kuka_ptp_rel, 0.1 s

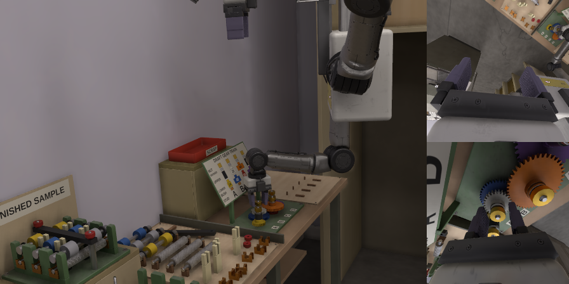R joints -3 -3 -19 104 -4 -101 83, 358 -107 74, 0 0 -100, -91 -42 0, 40. L joints 12 125 12 104 130 -103 19, 327 461 729, 0 0 -100, 0 -100 0, 94. Torso joints 498. Base. Camera 173 1678 756, 18 -95 -23, -98 -17 -7

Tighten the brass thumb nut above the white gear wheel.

; hold
